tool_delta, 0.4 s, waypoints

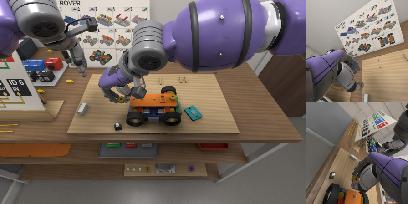R -103 332 292, 4 98 17, -97 0 24, 17, tips 15 29 124, 24 59 126, 6 62 125, -10 42 57. L -227 279 374, 0 100 0, 41 0 -91, 31, tips 15 -24 124, 24 -69 125, 6 -70 125, -10 -40 66. Base. Head 0 50. Camera 1254, 0 77 64, 100 0 0

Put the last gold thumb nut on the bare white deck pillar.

R482488478494500466485t502513496i498491497m500493497r500500499 L500500500t500500500i500500500m500501500r501500500 B500500500
